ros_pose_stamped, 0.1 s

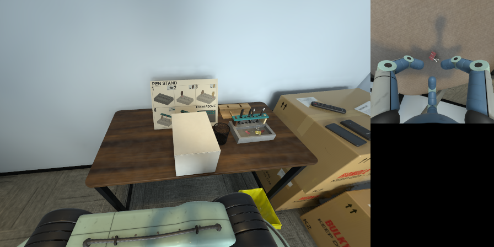R 403 401 523, -1 -1 -100, 83 56 -1, 38, tips 0 -27 133, 24 13 132, -23 13 133. Base. Head -58 42. Camera 32 139 1384, 40 -63 -67, -85 -53 0
pose: {position: {x: 0.4029, y: 0.4010, z: 0.5230}, orientation: {x: -0.469, y: -0.883, z: 0.006, w: 0.002}}
gripper: {position: 0.0379}
thumb: {thumb_x: 0.0000, thumb_y: -0.0267, thumb_z: 0.1326}
index: {index_x: 0.0236, index_y: 0.0133, index_z: 0.1323}
middle: {middle_x: -0.0234, middle_y: 0.0134, middle_z: 0.1326}
base: {forward: 0.0000, left: 0.0000, turn_left: 0.000}
head: {pan: -1.010, tilt: 0.732}

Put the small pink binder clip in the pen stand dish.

pose: {position: {x: 0.4036, y: 0.4038, z: 0.5139}, orientation: {x: -0.469, y: -0.883, z: 0.001, w: 0.001}}
thumb: {thumb_x: 0.0000, thumb_y: -0.0263, thumb_z: 0.1319}
index: {index_x: 0.0243, index_y: 0.0137, index_z: 0.1322}
middle: {middle_x: -0.0233, middle_y: 0.0134, middle_z: 0.1322}
base: {forward: 0.0001, left: -0.0001, turn_left: 0.000}
